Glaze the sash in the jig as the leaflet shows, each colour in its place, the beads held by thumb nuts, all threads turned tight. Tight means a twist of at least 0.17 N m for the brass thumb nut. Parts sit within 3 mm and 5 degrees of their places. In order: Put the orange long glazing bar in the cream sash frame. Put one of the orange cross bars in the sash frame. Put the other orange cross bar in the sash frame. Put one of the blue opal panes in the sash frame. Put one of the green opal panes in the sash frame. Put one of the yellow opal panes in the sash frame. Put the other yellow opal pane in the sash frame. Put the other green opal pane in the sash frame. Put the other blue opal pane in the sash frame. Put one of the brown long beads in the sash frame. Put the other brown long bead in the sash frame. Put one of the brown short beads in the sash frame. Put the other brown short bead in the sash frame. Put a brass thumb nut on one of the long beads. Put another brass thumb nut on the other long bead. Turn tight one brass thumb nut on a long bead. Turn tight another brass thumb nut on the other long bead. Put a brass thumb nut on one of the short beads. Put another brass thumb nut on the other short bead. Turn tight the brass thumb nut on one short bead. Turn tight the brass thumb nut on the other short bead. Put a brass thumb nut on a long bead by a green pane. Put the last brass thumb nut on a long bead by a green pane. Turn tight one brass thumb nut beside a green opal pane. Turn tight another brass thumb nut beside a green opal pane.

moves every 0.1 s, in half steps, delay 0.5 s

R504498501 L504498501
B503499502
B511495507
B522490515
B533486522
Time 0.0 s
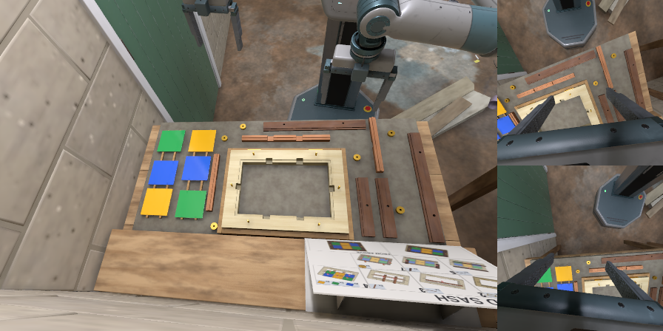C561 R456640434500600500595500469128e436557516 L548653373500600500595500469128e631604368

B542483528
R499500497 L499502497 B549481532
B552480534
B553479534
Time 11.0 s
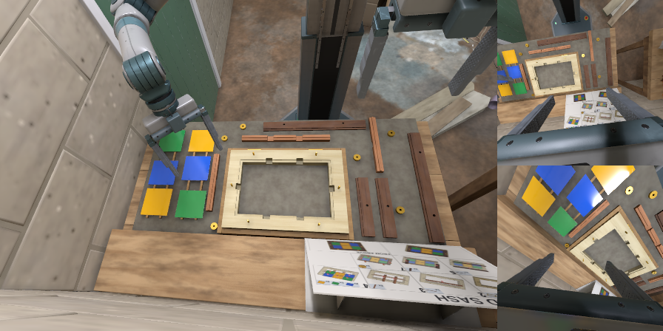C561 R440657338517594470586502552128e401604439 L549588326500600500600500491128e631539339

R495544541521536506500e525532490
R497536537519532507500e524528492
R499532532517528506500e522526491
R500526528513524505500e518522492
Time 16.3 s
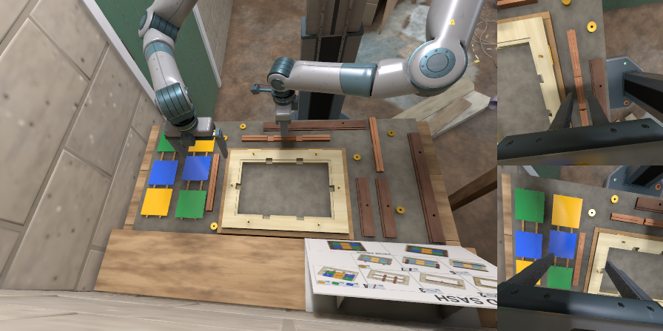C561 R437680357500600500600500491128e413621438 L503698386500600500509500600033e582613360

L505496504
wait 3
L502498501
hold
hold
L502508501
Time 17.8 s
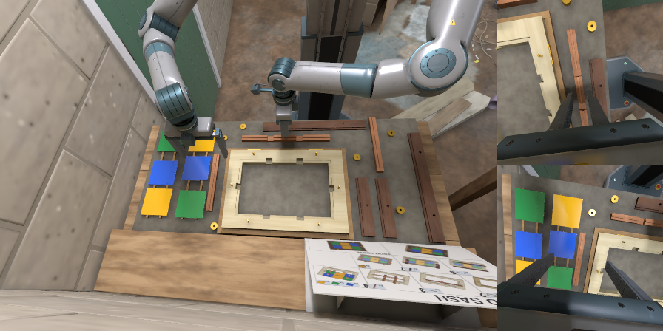C561 R437680357500600500600500491128e413620438 L503699386500600500509500600033e582613361

L504518501
L502510501
hold
hold
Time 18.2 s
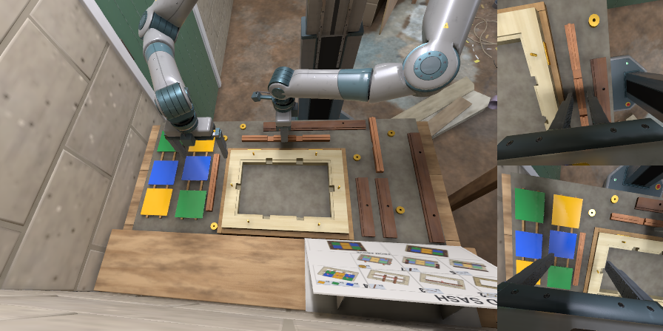C561 R437680357500600500600500491128e413620438 L503707386501600500509500600033e582617364

hold
L503498503500500500467
hold
hold
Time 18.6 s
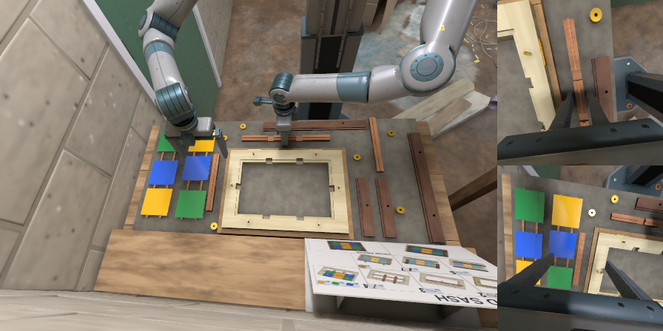C561 R437680357500600500600500491128e413620438 L503712386500600500509500600033e582619365

hold
hold
hold
R502504501500500500460 L502488501
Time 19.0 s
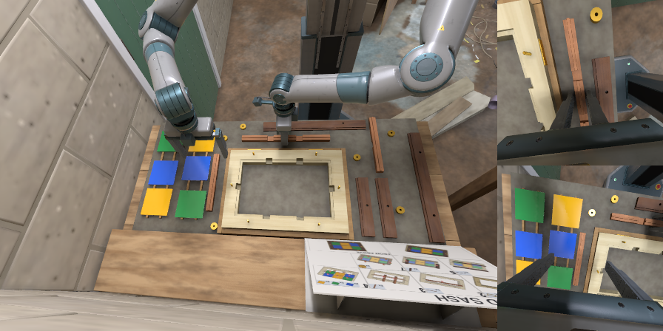C561 R437680357500600500600500491128e413620438 L503712386500600500509500600021e582619365

R502514501500500500460 L502472501
R503536499500500500460 L502444501
R501560496500500500460 L500420500
R502578494498500499460 L500416489
R500582494498500499485 L499426474
R501566496 L497450439
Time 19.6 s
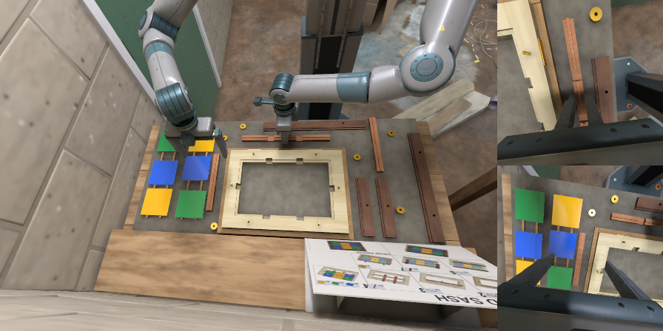C561 R437681357500600500600500491110e413621438 L503712386500600500509500600021e582619365

R501542498 L495466406
R502520501 L492482373
L490490351
R502502501499500502500 L488502339
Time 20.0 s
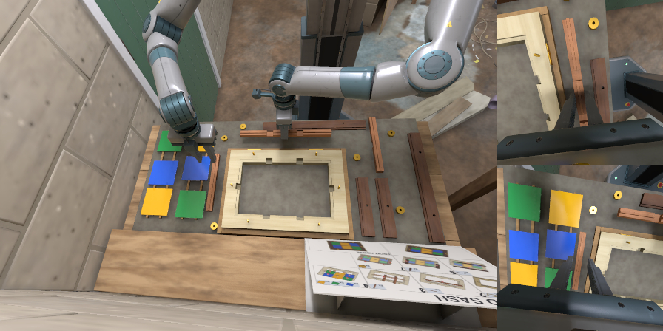C561 R437689356500600501600500491036e415623438 L503702385499600500509501600021e583614361

L488508339
L489516355
L491516377
L496514413
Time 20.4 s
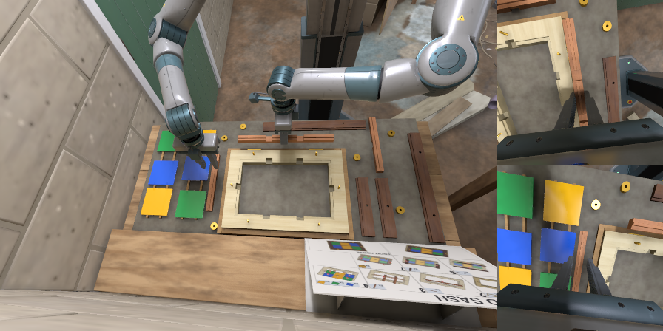C561 R437698355501600500600499491033e418626438 L502695372500600500509500600021e583608357

R503496503 L499508446
L501504475
hold
hold
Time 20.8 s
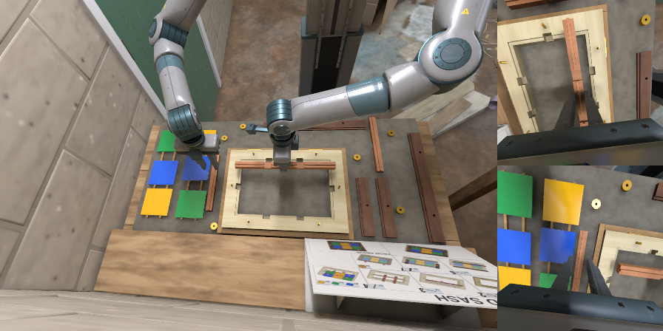C561 R437699355500600500600500491033e418626438 L500697347500600501509499600021e580603355

hold
hold
hold
hold
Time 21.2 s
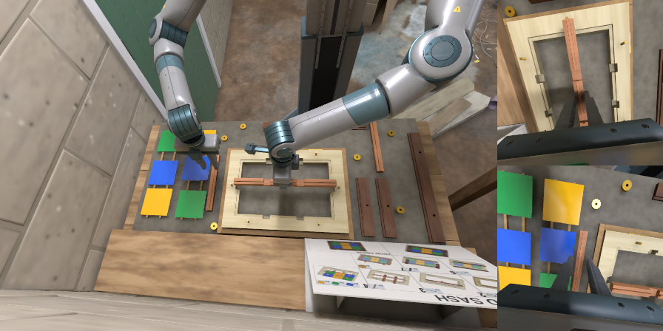C561 R437699355500600500600500491033e418626438 L499699335500600500509500600021e576603357

hold
R502504501500500500484 L501506503495500502500
R502512501 L499514502490500503500
R502526501 L500524500484500503500
R502534501 L500526500482500502500
R504540501 L499522502484500503500
R502538501 L501516503488500504500
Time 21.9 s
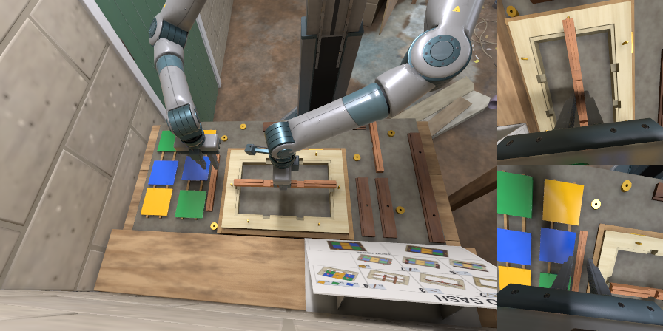C561 R437698355500600500600500491033e418626438 L499699334500600500509500600021e576603357

R502532501 L501510503492500503500
R502522501
R503512503 L506500502
R503506503499500502483 L508498501
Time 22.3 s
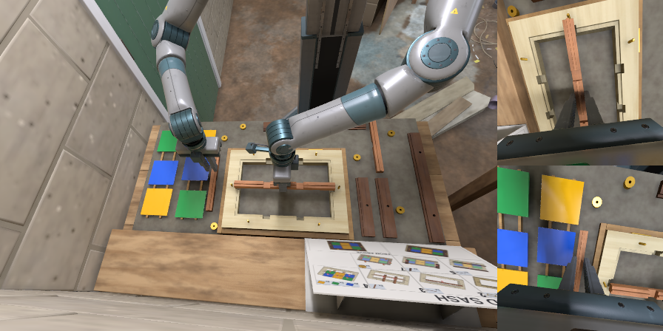C561 R437703355500600500600500491017e419628438 L498703334499600492509508599021e577604357

L508500501499500497500
L506500502
L502500505501500498500
L502500507503500499500
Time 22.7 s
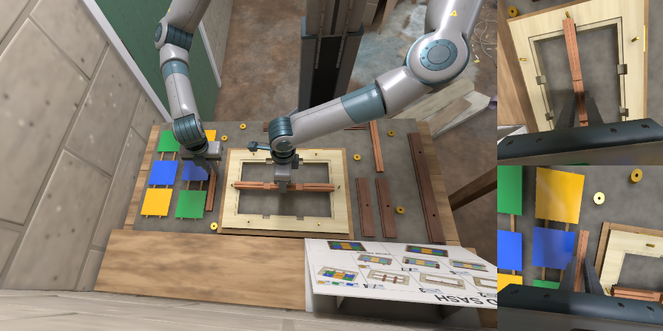C561 R437708355500600500600500491017e421630438 L498705334497599487509513599021e578606358

L502500507510500497500
L500500504516500497500
L501502503520500499500
L499504502518500498500
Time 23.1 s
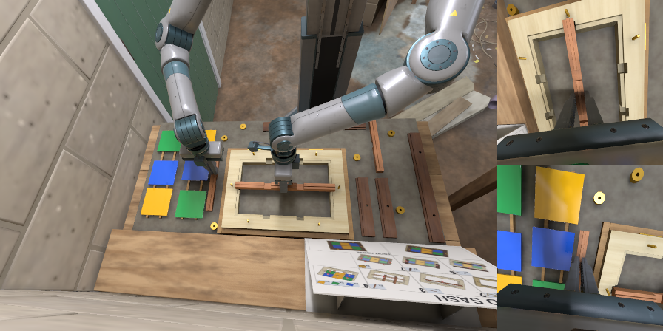C561 R437709355500600500600500491005e421630438 L499705334498599487509513599021e578606358

L499508502
L502512501506500500500
L502514501
L502516501
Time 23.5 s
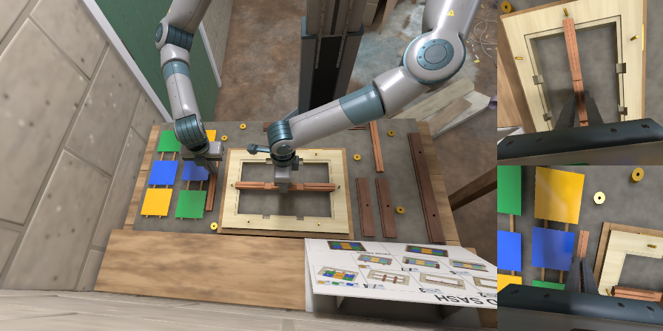C561 R437709355500600500600500491005e421630438 L499706335499600493509507599021e576606358

L501514503
L502510501
L502506501
hold
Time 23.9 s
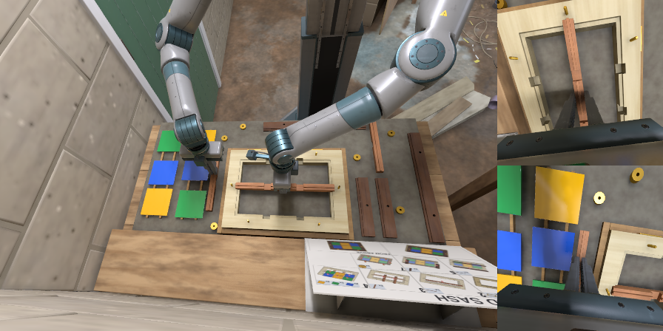C561 R437709355500600500600500491005e421630438 L498707334500600500509500600021e573607360

hold
hold
L503500503499500502512
hold
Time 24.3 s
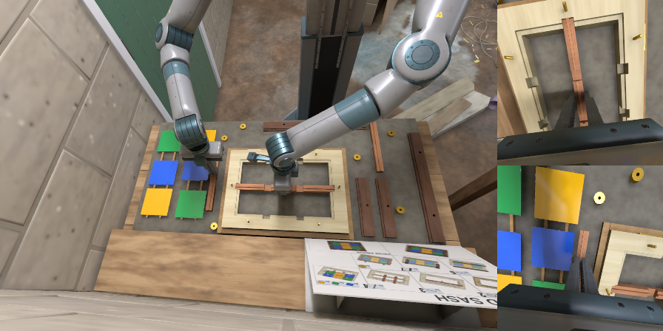C561 R437709355500600500600500491005e421630438 L498710334500600500509500600021e572608362

hold
L502498501
R502498501 L502494501500500500500
R502488501 L502486501
R502474501 L502472501
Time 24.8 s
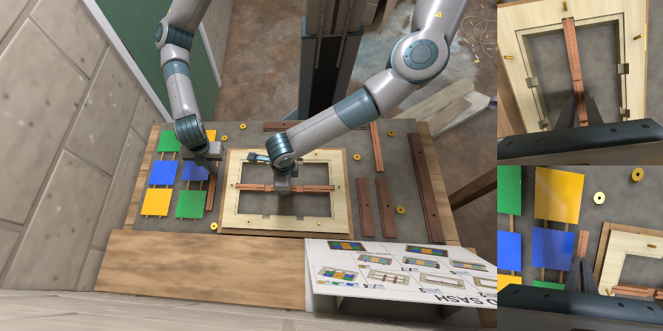C561 R437709355500600500600500491005e421630438 L498710334500600500509500600023e572608362

R500444500 L504446501
R504418501 L507424505500498500500
R513412501 L524426511500488500500
R529424498 L547442518500476500500
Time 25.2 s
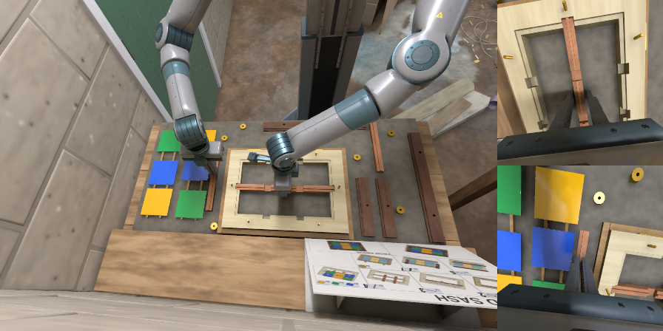C561 R437709355500600500600500491005e421630438 L498710334499600500509500600033e572608362

R561448491501500498500 L584464532500456500500
R594468482 L619476541500438500500
R627482475 L647484551502424501500e660524479
R648490470 L664488558502414501500
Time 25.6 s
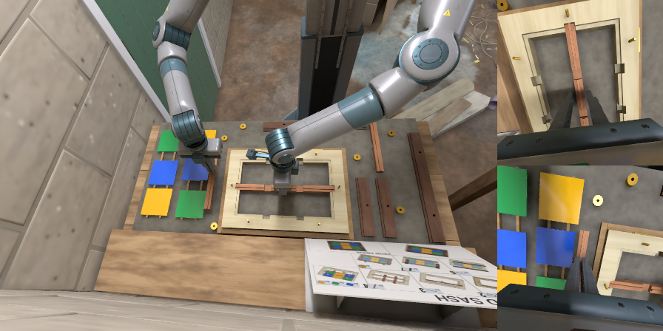C561 R437702355500600500600500491005e419628438 L498704334499600500509500600033e575605359

R659500470 L669492562503410499500
R659508470 L671496562503408499500
R645516473 L671502562503408499500
R622518478 L673508563503408499500
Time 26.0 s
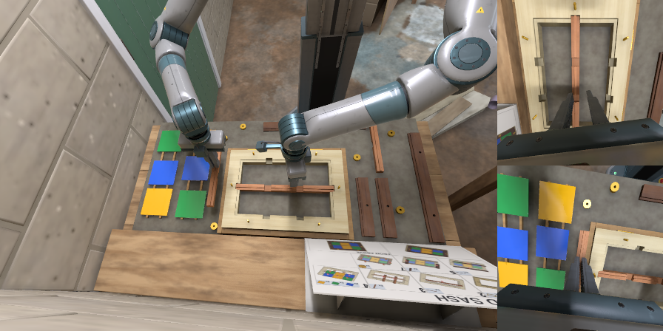C561 R444693353500600500600500491005e420628435 L509696338499600499489501599033e590603352

R587514484 L673512563503408499500
R555508491 L669514562503410499500
L652516557501418498500
L627514548501430498500e619510569
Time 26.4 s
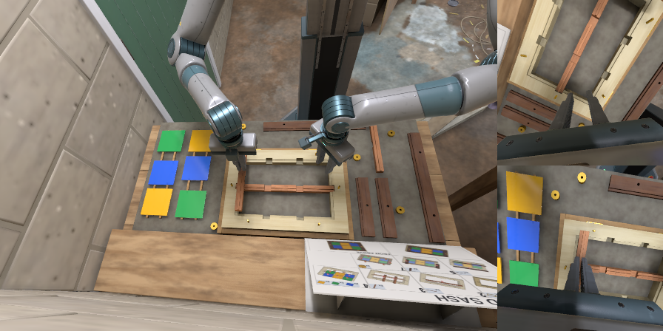C561 R469692348500600500600500491005e433636424 L535695347499600499444500583033e619608351

L590510534501452498500e582502548
L554506521501470498500
L526502510
R500498500 L511502506
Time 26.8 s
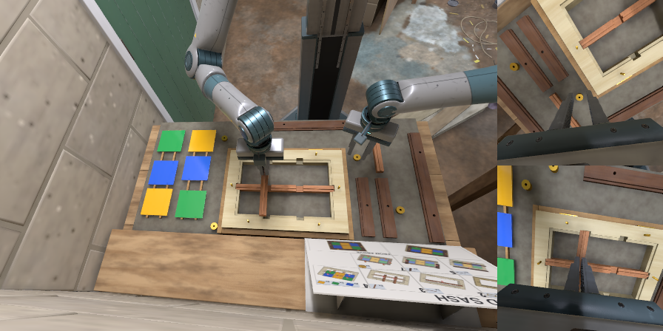C561 R485695344500600500600500491005e444640418 L563696356499600500410499544033e647613361

L505500504500498500500
hold
R501498503 L501498503
hold
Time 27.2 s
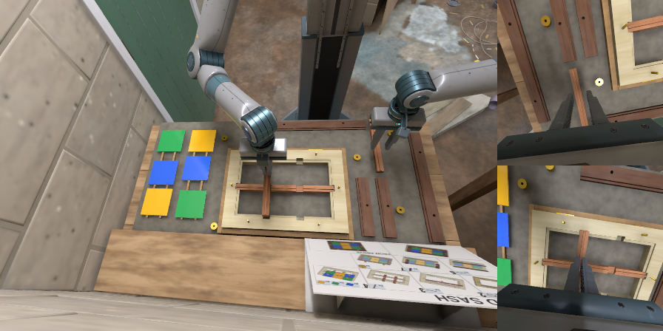C561 R486695344500600500600500491005e444641418 L580698362499600500401499513033e663614370

hold
hold
hold
R499500502 L497500501
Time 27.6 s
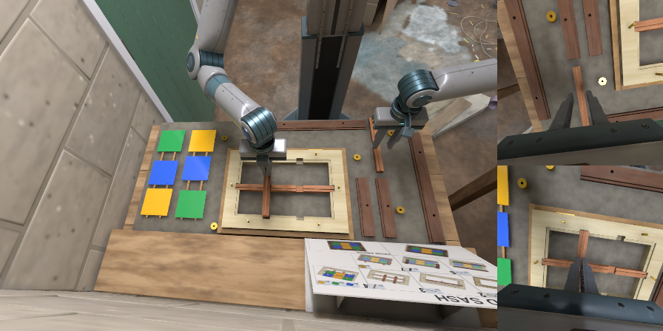C561 R486695344500600500600500491005e444641417 L582699363500600500401500510033e665615371

hold
hold
R499498502 L499498502
hold
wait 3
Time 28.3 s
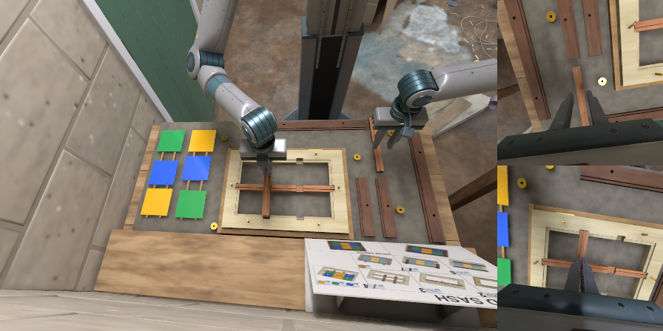C561 R486696344500600500600500491005e445641418 L581699362500600500401500510033e664615371

hold
R500506504500500506500 L500508504
R500514504502500511500 L502518507500498500500
R502522505503500516500 L503534510
R500524504504500517500 L502546507
R501522503503500516500 L502552505
R501516503501500513500 L500552504
R502508501 L501542503
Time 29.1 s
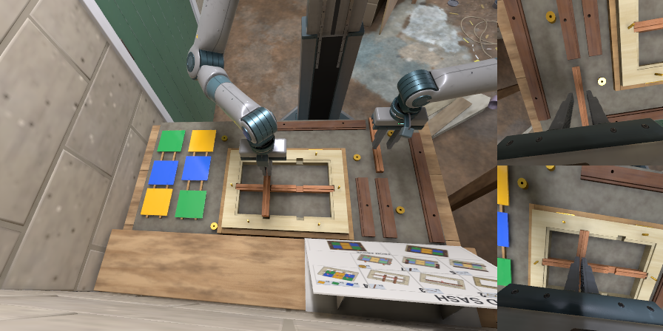C561 R486696344500600500600500491005e445641418 L581699362500600500401500510033e664615371

R501504503 L499530502
R498502499 L499518502
R499500497 L499508502498500499467
R500500496 L499504502
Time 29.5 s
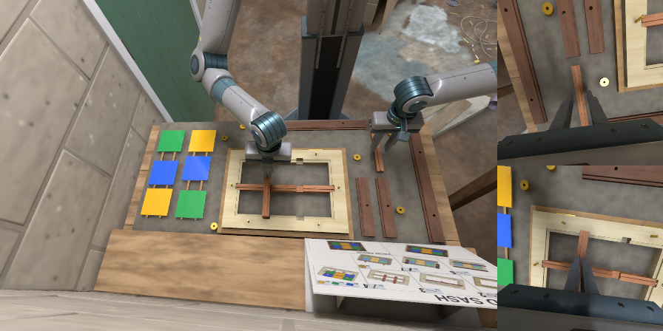C561 R486700345491600502599509491005e448642415 L582705363500600500400500510033e663618373

R501500498497500501500
R504502501496500499500
R506500502497500497500
R504500501497500490500
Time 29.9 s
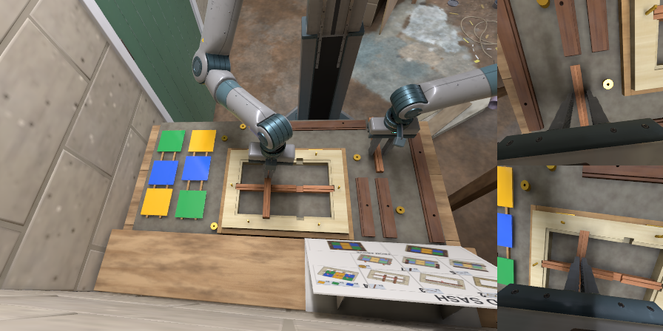C561 R486701345488599503599513491005e449642415 L582712364500600500400500509033e662620375

R501500503497500484500
R497502503499500480500
R497504503498500482500
R497510503499500487500
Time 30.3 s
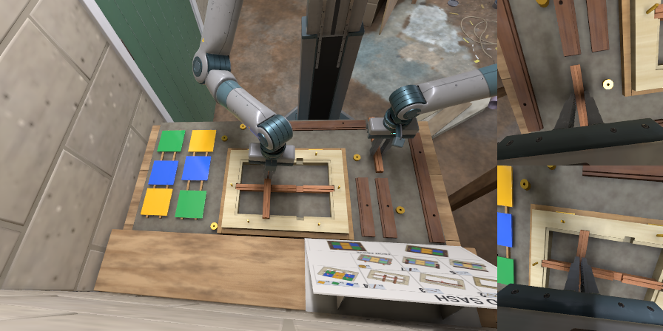C561 R486702344487599502599513491005e449642414 L582712364500600500400500509021e662621375

R499514504
R499518502
R499518502
R499518502
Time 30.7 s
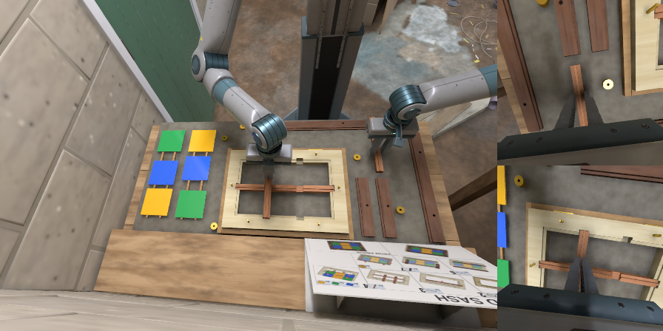C561 R487702344494600501599506491005e447642417 L582712364500600500400500509021e662621375

R499520502
hold
hold
hold
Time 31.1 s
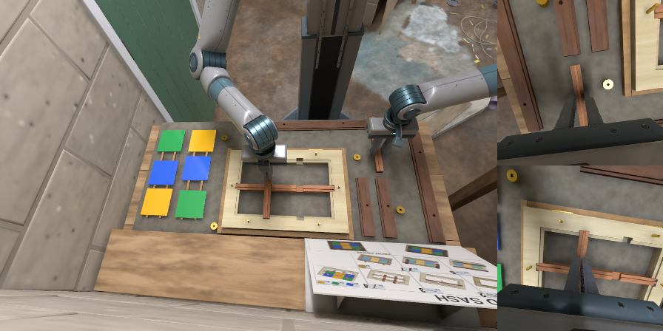C561 R486704345500600500600500491005e446642419 L581712364500600500400500509021e662621375

R499508502
R499502502
R496500500
R494500498
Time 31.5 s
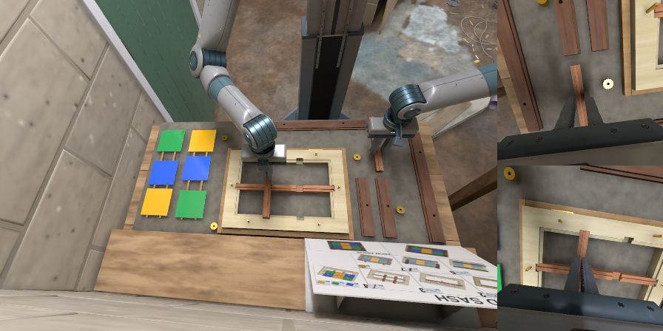C561 R486705345501600498600499491005e446643420 L582712364500600500400500509021e662621375

R499502497
R505502498
hold
R504500500
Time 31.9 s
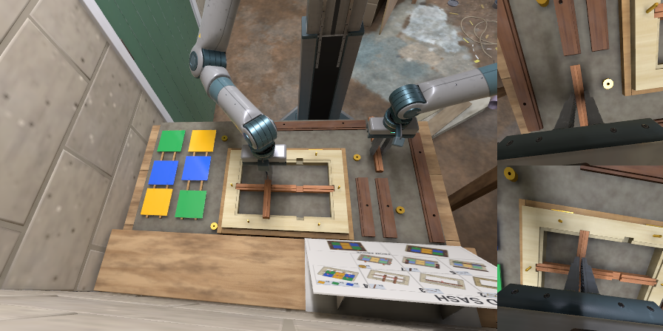C561 R486705345501600499600499491005e446643420 L582712364500600500400500509021e662621375

R501500503
R500500504
R497502507
R496502511
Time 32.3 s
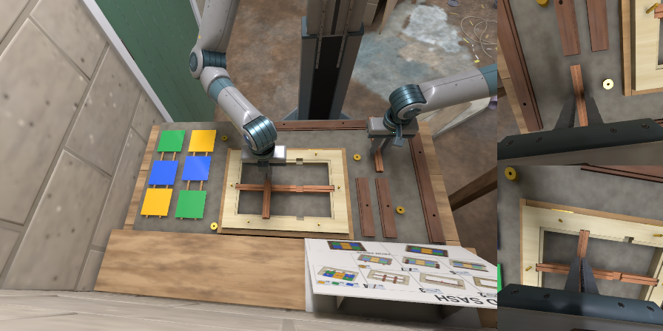C561 R486705344501600500600499491005e446643419 L582712364500600500400500509021e662621375

R501500509
R505500508
hold
R504500506
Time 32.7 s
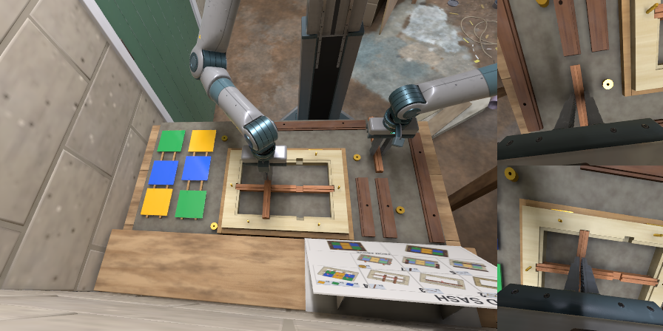C561 R486705344500600499600500491005e446643420 L581712364500600500400500509021e662621375

R503502503
R501502503
R500504500
R500504500
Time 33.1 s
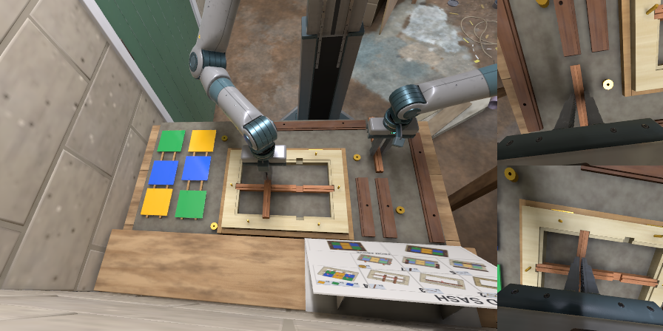C561 R486705345500600500600500491005e446643420 L581712364500600500400500509021e662621375

R499504502
R499506504
hold
R499506502
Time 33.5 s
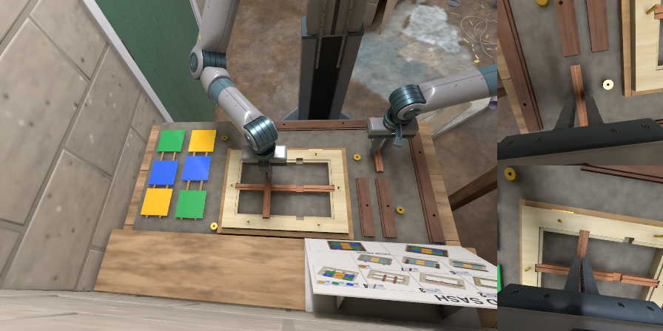C561 R486705345500600500600500491005e446643420 L581712364500600500400500509021e662621375

hold
hold
hold
hold
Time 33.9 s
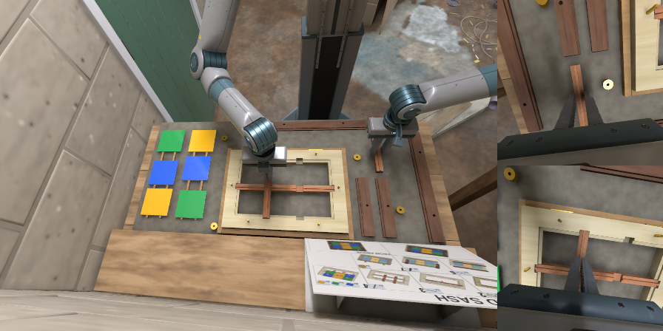C561 R486706345500600501600500491005e446643419 L581712364500600500400500509021e662621375

R501502503497500501512 L501490503
R501500503 L501476503
R501488503 L499444502e511474483
R499472502 L498418499e512462475
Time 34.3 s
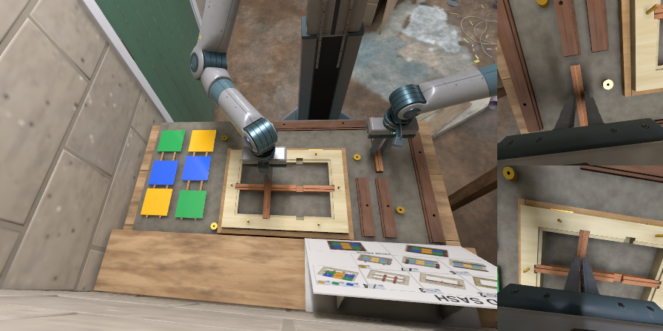C561 R486706345500600501600500491005e446643419 L581712364500600500400500509021e662621375

R495452502500500500500 L491414495
R486440503 L476428489
R464446510 L445452471
R436460516500500500540 L415470453
